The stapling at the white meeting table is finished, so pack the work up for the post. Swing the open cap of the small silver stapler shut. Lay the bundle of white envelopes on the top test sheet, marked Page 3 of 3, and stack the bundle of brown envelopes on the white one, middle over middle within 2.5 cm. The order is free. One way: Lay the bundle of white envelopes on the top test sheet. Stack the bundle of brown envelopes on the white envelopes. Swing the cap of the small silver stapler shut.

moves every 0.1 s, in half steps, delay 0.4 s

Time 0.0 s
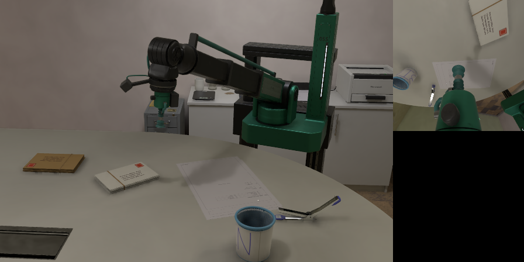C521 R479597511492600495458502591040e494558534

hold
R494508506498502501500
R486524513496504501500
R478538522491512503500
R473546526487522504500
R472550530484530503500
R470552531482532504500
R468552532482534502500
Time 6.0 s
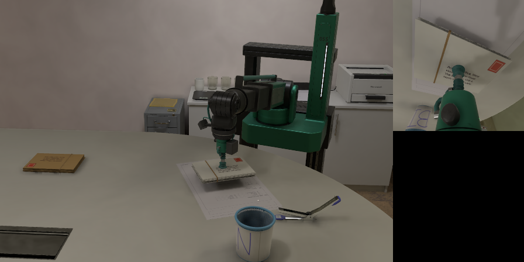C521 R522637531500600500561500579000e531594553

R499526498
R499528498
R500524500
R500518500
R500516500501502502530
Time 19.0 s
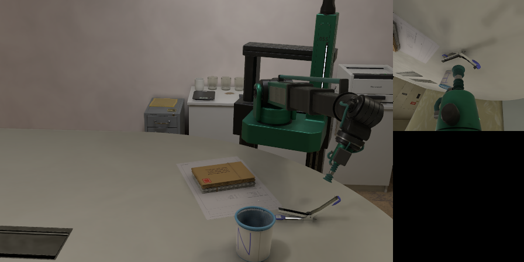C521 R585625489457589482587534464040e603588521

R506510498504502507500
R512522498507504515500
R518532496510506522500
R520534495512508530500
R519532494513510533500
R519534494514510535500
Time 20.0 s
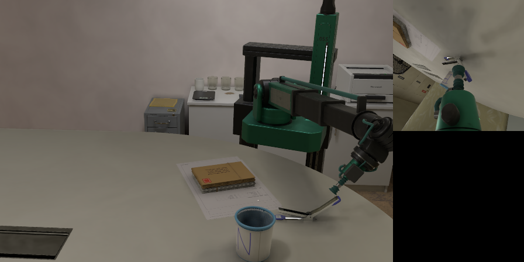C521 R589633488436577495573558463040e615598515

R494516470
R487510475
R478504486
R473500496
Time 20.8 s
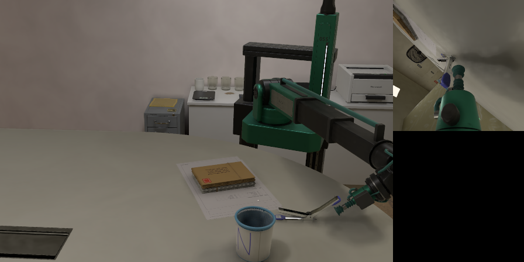C521 R589641479422562505557574464040e623613501

R488482502501500496500
R487478500501500489500
R485474501500500481500
R485470501499500473500
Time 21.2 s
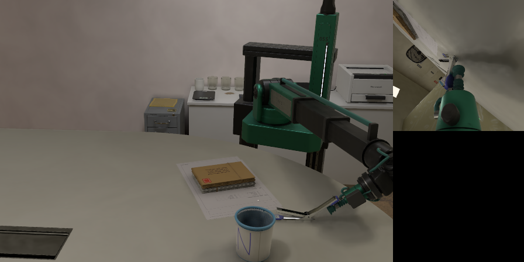C521 R585640480422562505557574464040e619613502

R485464501497500467500
R483464499498500463500
R479462501499500460500
R477464501500500462500
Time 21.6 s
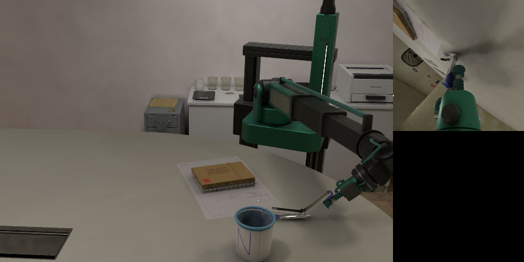C521 R582635480428570505564568464040e615607502

R471464501497500461500
R468466500497500461500
R466466501497500461500
R465470501499500460500
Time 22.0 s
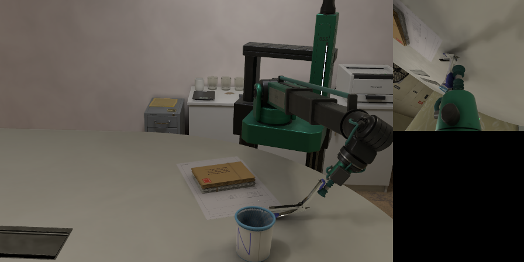C521 R578628480449586504579548463040e603593503

R461472503500500462500
R456474502497500461500
R456476502497500461500
R457480504498500463500
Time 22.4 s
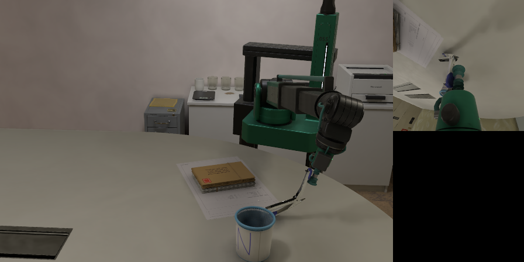C521 R572621480476597502590523463040e586581503

R461486503500500462500
R469494502500500462500
R481506500499500465500
R496514501498500469500
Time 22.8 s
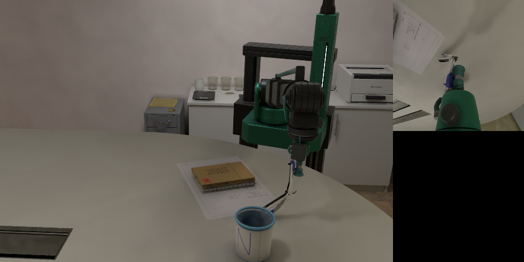C521 R563615481503600500593497463040e567575505

R508516499497500467500
R513512500499502465500
R513510500500502462500
R508510499499500460500
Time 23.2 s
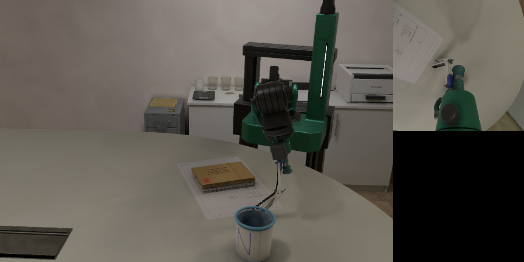C521 R557615481529596499589472463040e549575505

R504510501497500461500
R504512501497500461500
R504516501498500463500
R506522500498500463500
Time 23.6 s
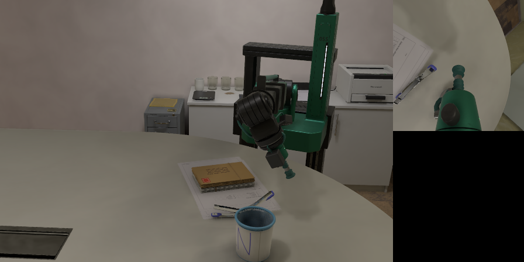C521 R560618481553585497578450463040e541582506

R508532499499500471500
R508538499500500481500
R508540499
R506536500
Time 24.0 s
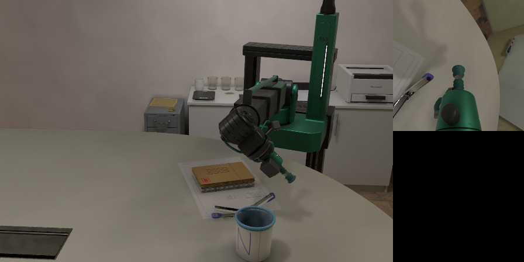C521 R561621481574567496561430464040e533591507

R498530501
R492528501
R494526500
R502524499
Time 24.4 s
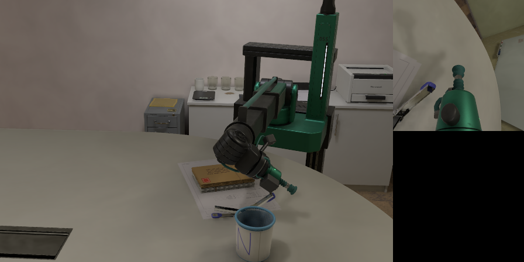C521 R563628481582557495552423465040e530603507

R504516501
hold
hold
hold
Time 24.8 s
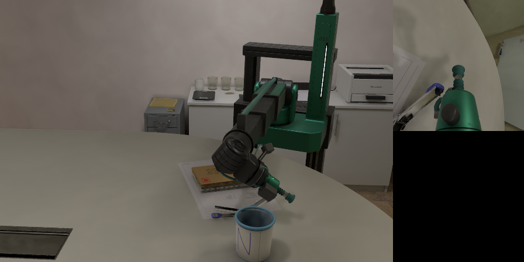C521 R562634481582558495553423465040e530608507

R500478500499500504500
R502458499499500509500
R500444500498498520500
R494444502498496530500
R482452502498496537500
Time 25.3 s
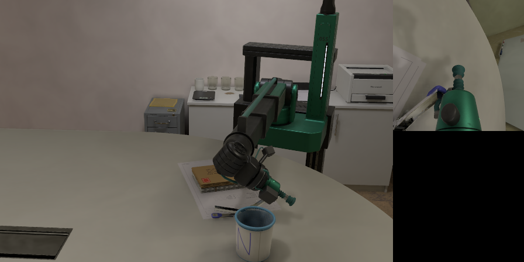C521 R562636481582558495553423465040e530610507

R467460503496496539500
R455474505496496539500
R447486505496496539500
R444496504498496539500
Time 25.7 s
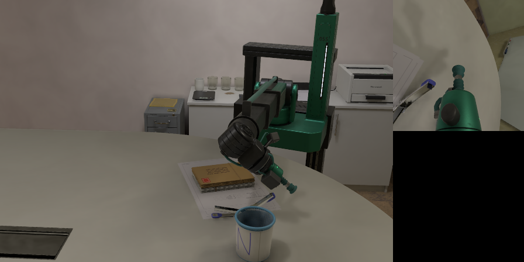C521 R562626481573568496563430466040e533597507

R444500504499494540500
R444500504499494540500
R444500504498496539500
R444504504500496538500
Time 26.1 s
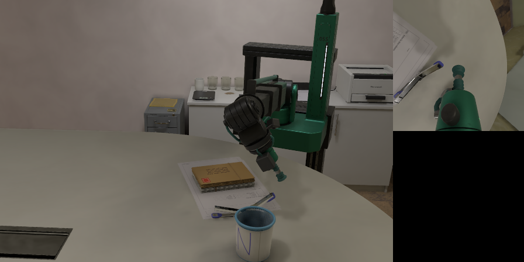C521 R553619482551586496581450469040e535584508

R446512503501494540500
R453522503501494540500
R457532504501494540500
R467540503501496535500
